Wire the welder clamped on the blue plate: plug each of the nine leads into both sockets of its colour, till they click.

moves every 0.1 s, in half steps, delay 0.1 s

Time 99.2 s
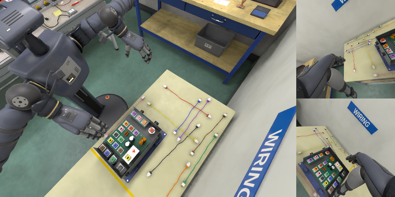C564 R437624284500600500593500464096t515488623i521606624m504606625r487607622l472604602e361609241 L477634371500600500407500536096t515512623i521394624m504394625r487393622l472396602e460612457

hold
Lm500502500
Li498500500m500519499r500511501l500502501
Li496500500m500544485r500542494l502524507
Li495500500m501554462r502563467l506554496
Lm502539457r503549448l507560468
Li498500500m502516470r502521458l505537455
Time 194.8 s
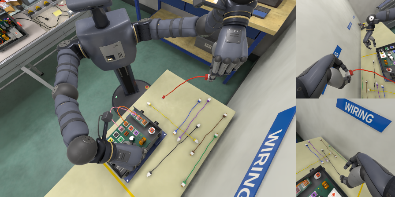C564 R481637262510596525593500463011t515528624i515566625m506543574r490540566l478539559e406618314 L541586307494596474523526594005t516468624i516442625m506455563r490457556l478458551e557606389

L435430465497494502500
L434438464497494502500
L434444464497494500500
L438452466497494500500
L443460469496494501500
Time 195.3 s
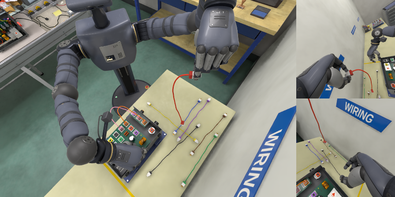C564 R481637262510596525593500463011t515528624i515566625m506543574r490540566l478539559e406618314 L523569297495596472518528594005t516468624i516442625m506455563r490457556l478458551e542592378

L450468472
L457474474498496501500e456470487
L462482478
L467488482497498500500
L475494486
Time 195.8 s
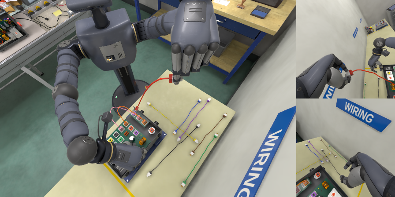C564 R481637262510596526593500463011t515528624i515566625m506543574r490540566l478539559e406618314 L511561290495595470514530594005t516468624i516442625m506455563r490457556l478458551e531585374

L484496492
L492498496500498500500
hold
hold
hold
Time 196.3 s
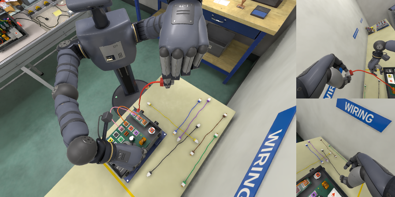C564 R481637262510596525593500463011t515528624i515566625m506543574r490540566l478539559e406618314 L508561288496595470513531594005t516468624i516442625m506455563r490457556l478458551e529584373

L500500500
hold
R498498501
hold
hold
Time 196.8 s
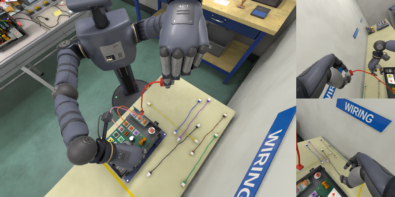C564 R481637262510596525593500463011t515528624i515566625m506543574r490540566l478539559e405618314 L508561288496595470513531594005t516468624i516442625m506455563r490457556l478458551e529584373

hold
hold
hold
hold
hold
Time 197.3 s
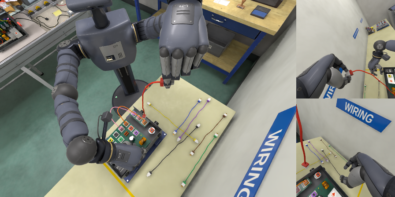C564 R481637262510596525593500463011t515528624i515566625m506543574r490540566l478539559e405618314 L508561288496595470513531594005t516468624i516442625m506455563r490457556l478458551e529584373

hold
hold
hold
hold
hold
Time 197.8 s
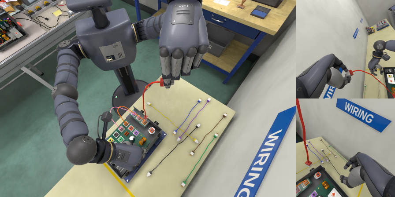C564 R481637262510596525593500463011t515528624i515566625m506543574r490540566l478539559e405618314 L508561288496595470513531594005t516468624i516442625m506455563r490457556l478458551e529584373

hold
hold
hold
hold
hold
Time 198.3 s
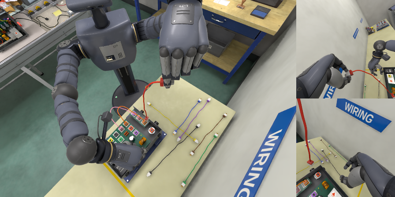C564 R481637262510596525593500463011t515528624i515566625m506543574r490540566l478539559e405618314 L508561288496595470513531594005t516468624i516442625m506455563r490457556l478458551e529584373

hold
hold
hold
hold
hold
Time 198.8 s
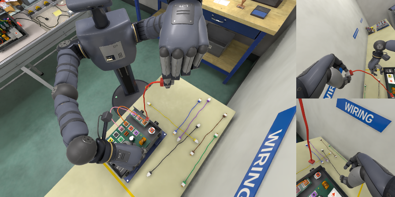C564 R481637262510596525593500463011t515528624i515566625m506543574r490540566l478539559e405618314 L508561288496595470513531594005t516468624i516442625m506455563r490457556l478458551e529584373

hold
hold
hold
hold
Lt503489497
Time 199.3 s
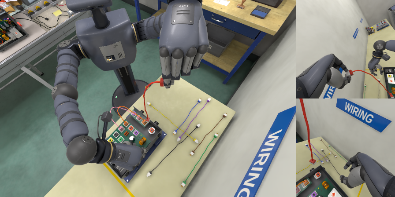C564 R481637262510596525593500463011t515528624i515566625m506543574r490540566l478539559e405618314 L508561288496595470513531594005t516468624i516442625m506455563r490457556l478458551e529584373

hold
R503500508
R506500518
R510500535
R513500552500500497500e457520484
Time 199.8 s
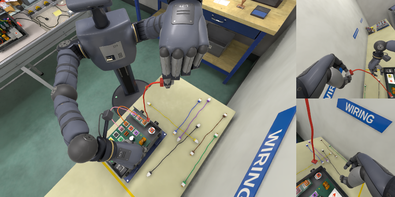C564 R482637265510596525593500463011t515528624i515566625m506543574r490540566l478539559e402620312 L508561288496595470513531594005t517468624i516442625m506455563r490457556l478458551e529584373

R517500564500502497500e453518487
R519500568e463510492 L498498501
R521498566e479510495 Lt500489497
R520498565500500497500e482510496
R517500554
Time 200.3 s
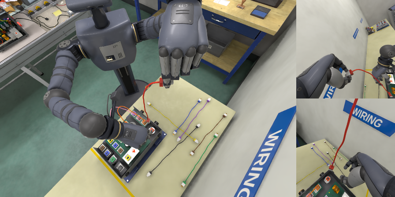C564 R487637282511596525592499462011t515528624i515566625m506543574r490540566l478539559e393624310 L508561288496595470513531594005t517468624i516442625m506455563r490457556l478458551e529584373

R513498542
R509498526
R505498514
hold
hold
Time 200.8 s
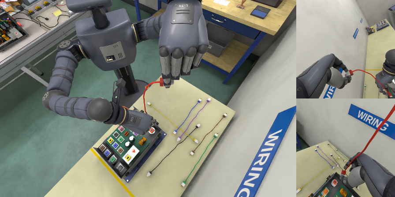C564 R490637290512596525592498462011t515528624i515566625m506543574r490540566l478539559e392624310 L508561288496595470513531594005t516468624i516442625m506455563r490457556l478458551e528584373

hold
hold
hold
Rt499504500i500496500
R502502499499498498500
R502504496498494497500t500504500i501495500
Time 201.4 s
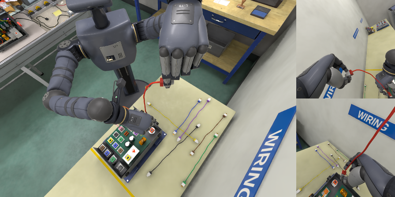C564 R490637290513596525593498462007t515531624i515563625m506543574r490540566l478539559e392624310 L508561288496595470513531594005t516468624i516442625m506455563r490457556l478458551e528584373

R502504496t500503500i500495500
R500502497499496498500t500503500i500495500
R502500499t500503500i500495500
Rt500503500i500495500
Rt500504500i501495500
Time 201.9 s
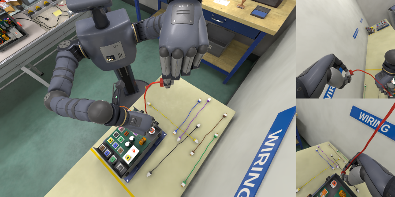C564 R490638290513596524594496466000t515536624i516556626m506543574r490540566l478539559e393625310 L508561288496595470513531594005t516468624i516442625m506455563r490457556l478458551e528584373

Rt500504500i501495499
Rt500504500i501495499
Rt500505500i501495499
R498502501t500505500 L501504502
R500506500501504502500t500507499i501494498 L508514504497500502500
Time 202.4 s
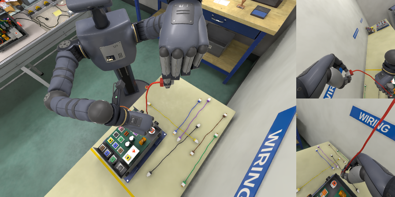C564 R490638290513596524594496466000t515538625i517553626m506543574r490540566l478539559e393625310 L508561288496595470513531594005t516468624i516442625m506455563r490457556l478458551e529585373

R500514500501506502500t500508499 L518528504494502502500
R503524500501508502500t500506498 L532548507491502501500
R503532500502510503500t500509497i501489497m500500498r500501499l501500499 L540562511487502502500
R502536499502512503500t501513495i502484495m501500497r500500497l501500497 L544572513485502503500e587576538
R502538499502514503500m501500497 L545578514485504503500
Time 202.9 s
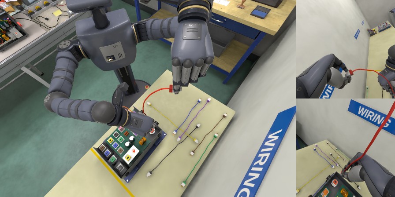C564 R491645289513596525591499458000t515540625i516553626m506543572r490540564l479539558e391628309 L516574290494591460513540590005t516468624i516442625m506455563r490457556l478458551e547600378

R501538502501514504500m500500497r500500497l501500497 L543578516485504503500
R501538502502514506500t501515495i503486495m500500497r500500497 L543578516485502503500
R502538499504514505500m500500497r500500497l500500498 L544578513485502503500
R502540499502514503500m500500497r500500497l500500498 L544578513485504503500
R500538500502514503500m500500497r500500497l500500498 L545578514485504503500t499489497
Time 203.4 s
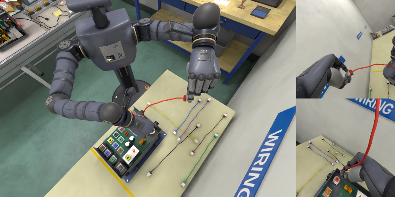C564 R491655289512596525584503446000t518539626i520551626m506544567r491540560l479539554e390632309 L528596293490584447515554583005t516468624i516442625m506455563r490457556l478458551e563621392

R500538500502514503500i499487495m500500497l500501498e494506499 L545578514485502503500
R501538502502512503500m500500497r499501498 L545578512485502503500e526552570
R500538500502512503500m500501498l500501499 L544576513487504502500e521542574
R502540499501512504500r500501499l500501499 L538568512487504502500t502489497
R502538499501510504500m500501499r500502499 L531556509490502503500
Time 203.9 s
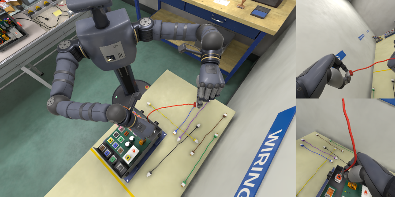C564 R491666289512596526577508436000t516539625i518551626m506544563r490541557l479541552e389635309 L540616296487576436515565574005t515468624i516442625m506455563r490457556l478458551e570635411

R500532500501506502500l500501499 L521536505494500502500
R498530501501504502500 L512522503496500501500
R497522500r500501499
R500512500 L500502500
R500506500
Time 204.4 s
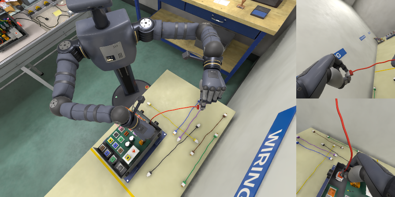C564 R491673289512596526574509434000t516539625i518551626m506545563r490543556l478542551e389638309 L543622297486573433515568572005t515468624i516442625m506455563r490457556l478458551e571638416

hold
hold
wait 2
R499500498504500499500
R500502497510500503500
R502504496516500506500
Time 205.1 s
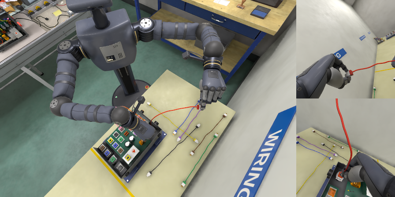C564 R491673289512595528574511434000t516539625i518551626m506545563r490543556l478542551e390638309 L543622297486573433515568572005t515468624i516442625m506455563r490457556l478458551e571638416

R503506493522500506500
R501510494522500506500
R501510494518500504500
R500510497510500503500
R500512500
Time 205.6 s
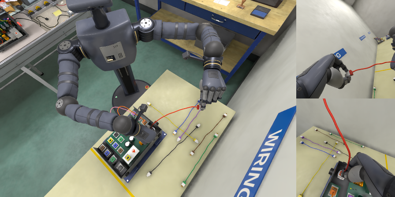C564 R492676288507589544573526437000t516539625i518551626m506545563r490543556l478542551e396640310 L543622297486573434515568572005t515468624i516442625m506455563r490457556l478458551e571638416

R498514501 Lt503488497
R497520500
R496526501
R496532501501500502500
R494538499
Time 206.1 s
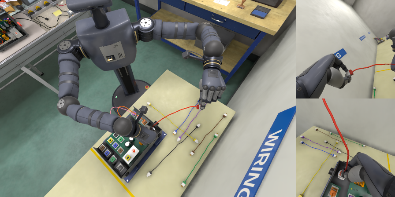C564 R492677289508589544574525437000t516539625i518551625m506545563r490543556l478542551e396642310 L543621298486573433515568572005t517468624i516442625m506455563r490457556l478458551e571638416

R493540497t500516495i501487495
hold
R493528500t500517495e499502498
R494518499
R496508498
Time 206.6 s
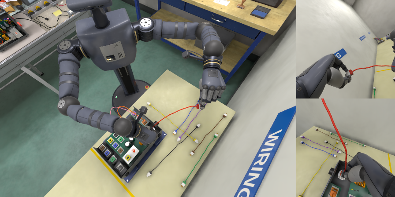C564 R492678289508589545574525437000t515539626i517550625m506545563r490543556l478542551e395641310 L543621298486573433515568572005t517468624i516442625m506455563r490457556l478458551e571638416

R496502498
R499498498 Lt500489497
R499496498
hold
Rt501512496i502489496
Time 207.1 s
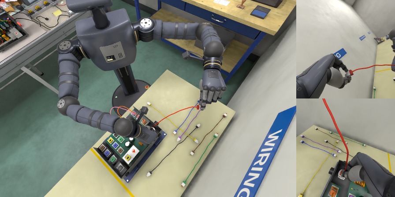C564 R492678288506589545573526437000t515540626i517551626m506545563r490543556l478542551e396641310 L543622297486573433515568572005t516468624i516442625m506455563r490457556l478458551e571638416

Rt501514496i502488496
Rt501515495i502486495
R499502498t501516494
R497508500i503485494
R496514498
R497520500
R497526502
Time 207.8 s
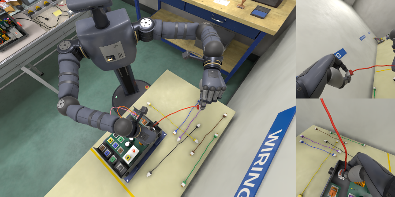C564 R491678288507589545573526437000t517540625i520551626m506545563r490543556l478542551e395641310 L543622297486573433515568572005t516468624i516442625m506455563r490457556l478458551e571638416

R498534504
R498538504
R498540504
R498536504
R498528504
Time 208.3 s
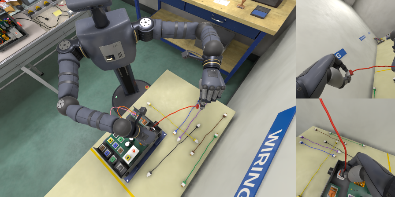C564 R491679288509589544574524437000t518539626i520550625m506545563r490543556l478542551e395642310 L543621298486573433515568572005t516468624i516442625m506455563r490457556l478458551e571638416

R498516504
R501506504
R501498504
R501494504
Rt499517495
